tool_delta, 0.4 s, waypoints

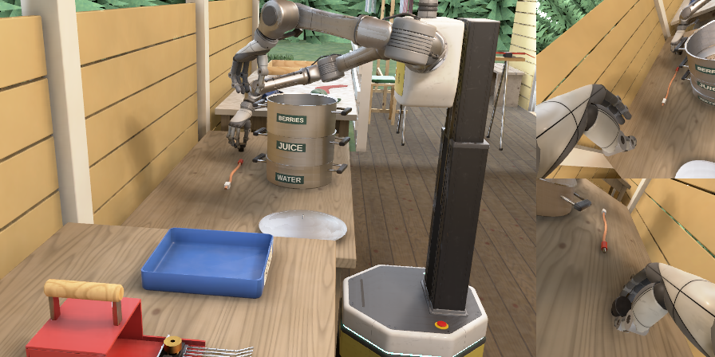R -103 627 2332, 0 100 0, -60 0 -80, 35, tips 14 24 135, 25 75 136, 7 74 136, -11 71 132. L -41 268 1591, 0 100 0, 75 0 -66, 32, tips 15 -27 134, 25 -75 135, 6 -75 136, -11 -75 131. Base. Camera 660, 1 32 95, 100 -2 0

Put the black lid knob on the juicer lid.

R500500498500500500482t503531490i498483495m500493497r500499500 L500501500500500500499t500500500i500500500m500500500r500499500 B500500500
